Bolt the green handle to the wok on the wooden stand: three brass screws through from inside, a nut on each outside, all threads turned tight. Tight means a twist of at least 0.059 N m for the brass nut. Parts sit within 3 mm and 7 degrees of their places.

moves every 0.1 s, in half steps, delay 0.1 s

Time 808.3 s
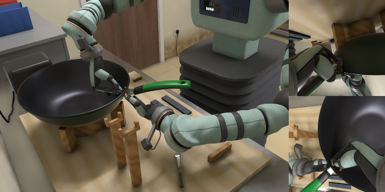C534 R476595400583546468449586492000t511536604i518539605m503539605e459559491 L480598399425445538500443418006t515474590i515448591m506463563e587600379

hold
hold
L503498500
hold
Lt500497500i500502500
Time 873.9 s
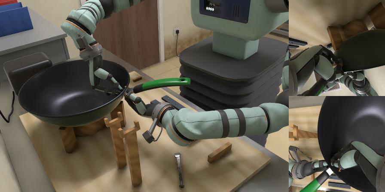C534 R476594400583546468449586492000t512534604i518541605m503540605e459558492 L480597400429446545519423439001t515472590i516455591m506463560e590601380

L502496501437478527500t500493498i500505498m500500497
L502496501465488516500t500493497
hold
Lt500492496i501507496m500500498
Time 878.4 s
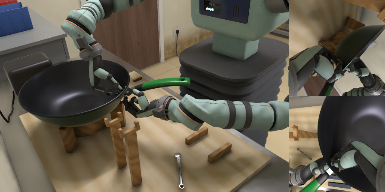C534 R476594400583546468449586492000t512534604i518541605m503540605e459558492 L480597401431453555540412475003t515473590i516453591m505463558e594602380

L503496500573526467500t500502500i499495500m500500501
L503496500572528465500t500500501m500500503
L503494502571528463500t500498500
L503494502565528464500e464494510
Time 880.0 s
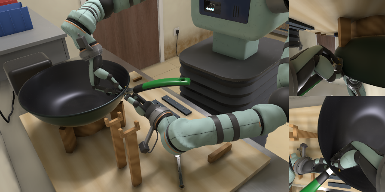C534 R476594400583546468449586492000t512534604i518541605m503540605e459558492 L480597400424446536493452412002t515473590i516455592m505463562e584599380

L499498502443476532500t500495498i500501498m500500498
L500498500431472538500t500493498i500503498m500500497
L502498501426472537500
L502498501425472536500m500500497e526514509
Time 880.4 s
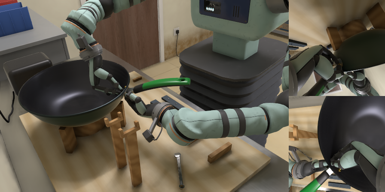C534 R476594400583546468449586492000t512534604i518541605m503540605e459558492 L480597400429447546520422441000t515472590i516455591m505463560e589601380

L502496501430476532500i501505498
L500494503457484520500t500493497i501505497m500500497
L500496503484494508500i501506497
Lt500492496i501507496m500500498
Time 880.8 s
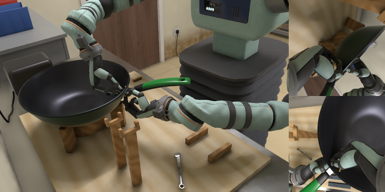C534 R476594400583546468449586492000t512534604i518541605m503539605e459558492 L480598400431454556542412480000t515472591i516455592m505463557e594603382

hold
Lt501491496i502508496m500500498
L502494504t501494497i501505497m500500499
Lt500499499i500501499m500500501
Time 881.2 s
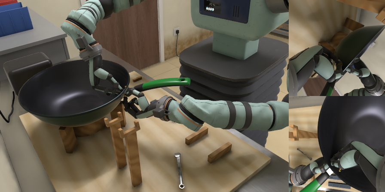C534 R476594400583546468449586492000t512534604i518541605m503539605e459558492 L480598400431454556542412480000t514471591i518455592m505463555e594603382

L502494504t500501500i497499500m500500501
Lt500502500i499498500
L502496504509504494500t500503500i499498500
L503496502539514482500t500504500i499497500
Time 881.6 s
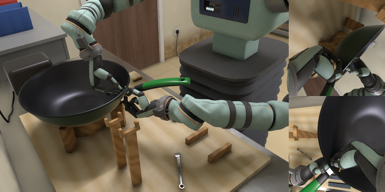C534 R476594400583546468449586492000t512534604i518541605m503540605e459558492 L480597401431454556541412477002t515472590i516453591m505463556e594603381

L502496501565522471500t500506501i499496500
L502496501573526467500t500503501i499495500m500500502
L503496502572526465500t500499500m500500504
L503494502571528463500
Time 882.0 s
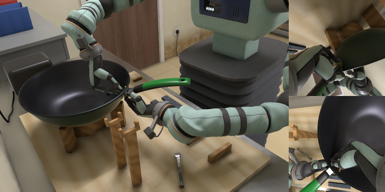C534 R476594400583546468449586492000t512534604i518541605m503540605e459558492 L480597400428446544516426435008t515476591i515450591m505463557e590601380

L502494501561526466500t500498500i499497501m500500502
L502494501535516481500m500500501
hold
Li499497502
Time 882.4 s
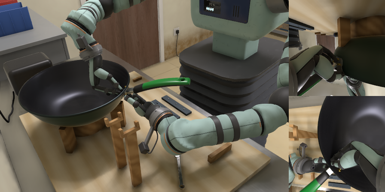C534 R476594400583546468449586492000t512534604i518541605m503539605e459558492 L480597400424446535492454412006t514474590i515448591m505463560e584599380

hold
Lt500496500i500502501m500500503
L501496506t500495500i500504501
Lm500500502
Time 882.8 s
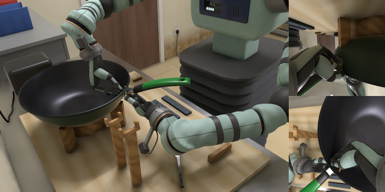C534 R476594400583546468449586492000t512534604i518541605m503539605e459558492 L480597400424446535492453412004t514473591i515449591m505463561e584599380

Lt500501500i500504501
Li500505500
Li501505500
L500496503491496506500i500501500
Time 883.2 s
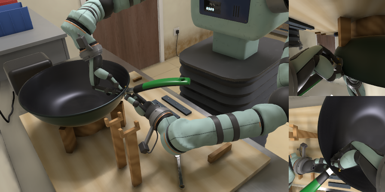C534 R476594400583546468449586492000t512534604i518541605m503540605e459558492 L480597400424446535492453412001t514473591i516454592m505463562e584599380

L500498503464484520500t501496498i501502498m500500499
L500498503439474534500m500500498
L500498503428472538500t500495498i500503498m500500497e528514506
L500498500426472537500i500503499
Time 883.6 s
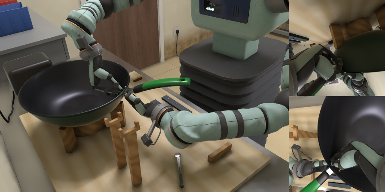C534 R476594400583546468449586492000t512534604i518541605m503540605e459558492 L480597400428445543513429431000t515472590i516455591m505463561e588600380

L500498500425472536500m500500498
L502496501433476529500m500500498
L502494501462486516500
L500496503488496506500
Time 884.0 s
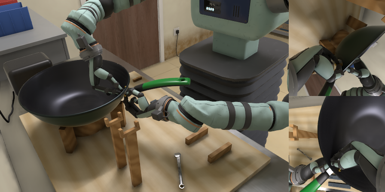C534 R476594400583546468449586492000t512534604i518541605m503540605e459558492 L480598400431454556541411479000t515471590i516455591m506463558e594603381

L500496503
Lt501495498i501504498m500500499
Lt500496499i500503499
Lt500499500i500501500m499500500
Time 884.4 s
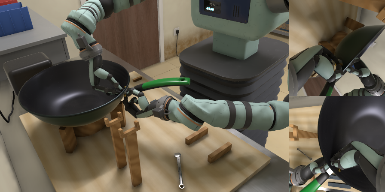C534 R476594400583546468449586492000t512534604i518541605m503540605e459558492 L480598400431455556542411480000t515471590i516455591m506463558e594603381

L502494501t500501500i500499500m500500501
Lt500502500i500498500
L502494504510502497500t500503500i500498500
L502496504538512484500t500504500i500497500
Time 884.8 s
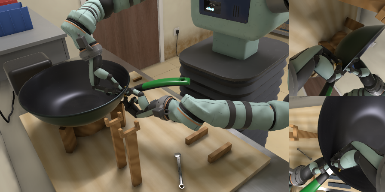C534 R476594400583546468449586492000t512534604i518541605m503540605e459558492 L480597400431454556542412479002t514472590i516453591m506463558e594603381

L503496502562522472500t500504500i500497500
L502496501573526467500t500502500i499495500m500500501
L503496500572528465500t500499500m500500502
L504494501571530463500m500500503
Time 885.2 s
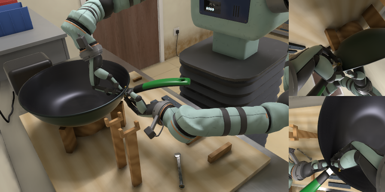C534 R476594400583546468449586492000t512534604i518541605m503540605e459558492 L480597400427445542512430430007t514475590i515449591m506463559e588600380

L503494502561526466500
L503494502535514481500i499497501
hold
hold
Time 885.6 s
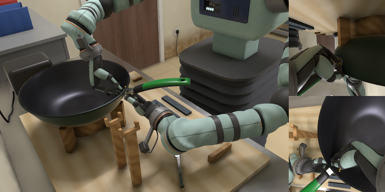C534 R476594400583546468449586492000t512534604i518541605m503540605e459558492 L480596400423446535493453412006t514474590i515449591m506463561e585599380

Li499497502
L500498503
Lt500498501i499499502m500500501
L502498504t500495500i500503501
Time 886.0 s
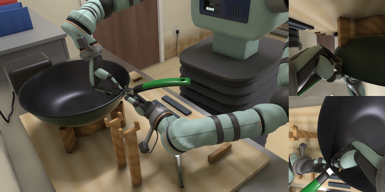C534 R476594400583546468449586492000t512534604i518541605m503540605e459558492 L480597400424446535493453412005t514474590i515449591m506463561e584599380

L501498506i500504501
Lt500496500i500505500
Lt500502500i500505500
Li501505500
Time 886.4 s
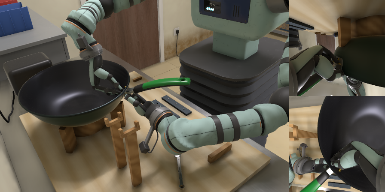C534 R476594400583546468449586492000t512534604i518541605m503539605e459558492 L480597400423446535493453412000t514471591i515453592m506463562e585599380

L500496503496500502500t501498499i501502499
L500498503473488515500t501495498i501502498m500500498
L500498503446476531500t501493498i500502498e521514506
L500498500431472538500m500500497
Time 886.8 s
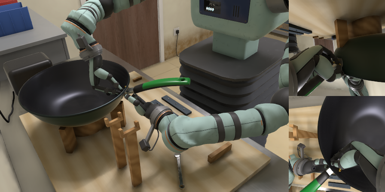C534 R476594400583546468449586492000t512534604i518541605m503539605e459558492 L480597400427445540506436423000t515472590i516455591m506463561e587600380

L500498500426472537500i500503499
L499496502425472536500t501493497i501504498m500500497
L499496502426474534500t501492497i501505498
L502496501451484521500i501506497m500500498
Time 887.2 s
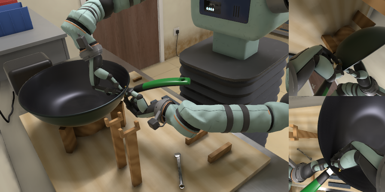C534 R476594400583546468449586492000t512534604i518541605m503539605e459558492 L480598400431451553535413465000t515472590i516455592m506463558e592602380

L500496503481494508500
Lt500491496i501507496m500500498
Rm500499500
L500496503t500490495i502508495m500500498
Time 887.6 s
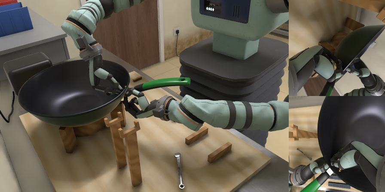C534 R476594400583546468449586492000t512534604i518541605m503539605e459558492 L480598400431455556542411480000t515471591i516455592m506463556e594602380

Lt500492496i501507496
L500494503t500497499i500503499m500499500
Lt500501500i499500500m500500501
Li500499500
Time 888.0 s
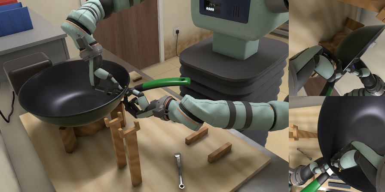C534 R476594400583546468449586492000t512534604i518541605m503539605e459558492 L480598400431455556542411480000t515471591i516454592m506463555e594602380

L502494504504500498500t500502500i499498500
L502494504530510487500t500503500i499497500
L503496502558520477500t500505500i499496500
L502496501570524468500
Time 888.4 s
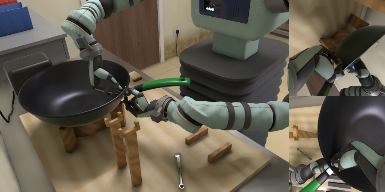C534 R476594400583546468449586492000t512534604i518541605m503539605e459558492 L480597401431451552534413464004t515474591i515452592m506463556e593602380

L502496501572528465500t500501500i499496500m500500503e465490503
L503494502571530463500t500498500i499496500
L503494502568528464500i499495500
L502494501543518477500
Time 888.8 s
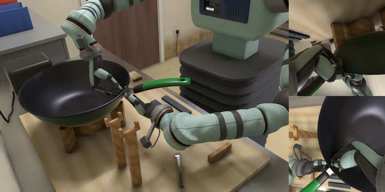C534 R476594400583546468449586492000t512534604i518541605m503539605e459558492 L480597400424446537497447415006t515475591i515450590m506463558e585599380

Li499495502
L502496504501502498500
L504496505500500500500
Li499495502
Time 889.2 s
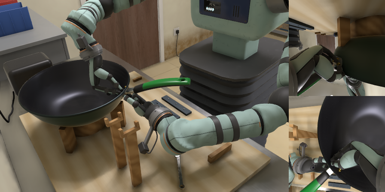C534 R476594400583546468449586492000t512534604i518541605m503539605e459558492 L480597400424446535492453412006t515474591i515448591m506463559e584599380

hold
Li499495503
hold
hold
Li499495502
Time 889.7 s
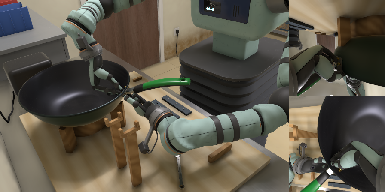C534 R476594400583546468449586492000t512534604i518541605m503539605e459558492 L480597400424446535492453412006t515474590i515448591m506463559e584599380

Li499495502
hold
hold
Li499494502
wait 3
L501498506t500495500i500503501m499500504
L501498508i501504500
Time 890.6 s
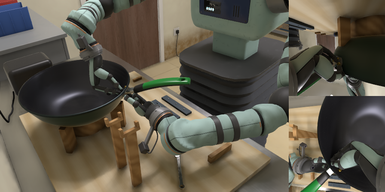C534 R476594400583546468449586492000t512534604i518541605m503539605e459558492 L480597400424446535492453412006t515474590i515448592m506463559e584599380

Li501505500
Lt500502500i501505500m500500501
Li500505500
L500498503495498504500i500505500
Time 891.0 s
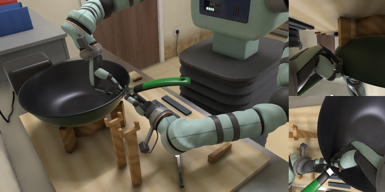C534 R476594401583546468449586492000t512534604i518541605m503539605e459558492 L480597400424446535492453412001t515471591i516453592m505463562e584599380

L500498503469486517500t500498499i500501499
L499498502443474532500t500495498i500502498m500500499
L500498500429472537500m500500497
L500498500426472537500t500494498i500503499
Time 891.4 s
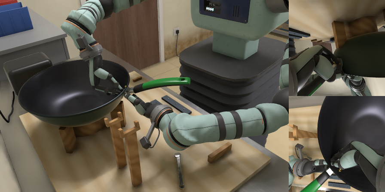C534 R476594401583546468449586492000t512534604i518541605m503539605e459558492 L480597401427445540508435425000t515472590i516455591m505464562e587600380

L500498500425474536500m500500497
L502496501430476532500i501504498m500500498
L502496501458484518500t500494498m500500498
L500496503485494506500t500493497i501506497m500500498
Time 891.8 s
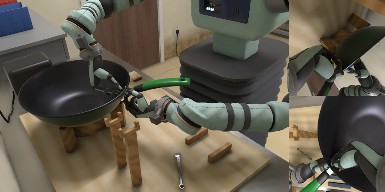C534 R476594400583546468449586492000t512534604i518541605m503539605e459558492 L480598400431453555539412474000t515471590i516455591m505463559e594602380

Le495504506
Lt501492497i501507496m500500498
hold
Lt501491496i502508495m500500498
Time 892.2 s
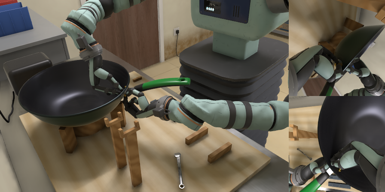C534 R476594400583546468449586492000t512534604i518541605m503539605e459558492 L480598400431455556543412481000t515471590i516455591m505463557e594603380

Lt501493497i502506496
L502496504t500498499i500502499m500500501
Lt500501500i499500500m500500501
Lt500502500i499499500
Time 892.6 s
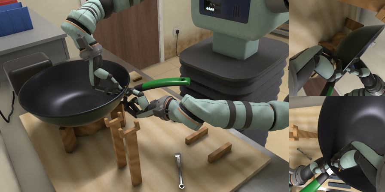C534 R476594400583546468449586492000t512534604i518541605m503539605e459558492 L480597401431455556543412481000t515471590i517455591m505463555e594603380

L500494503507502498500t500503500i500498500
L502494504534512486500t500503500i500497500
L503496502561522473500t500504500i499496500
L502496501571526466500t500502500
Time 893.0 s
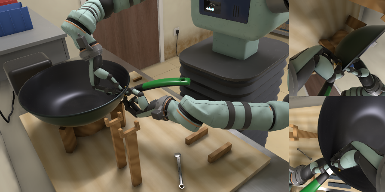C534 R476594400583546468449586492000t512534604i518541605m503539605e459558491 L480597401431450552534414462004t515474590i516452591m505463556e592601380

L502496501572526465500t500500501i499496500m500500503
L504496501571528463500m500500502
L503494502565528464500t500499500i499496501m500500502
L503494502540518478500i499496501m500500502
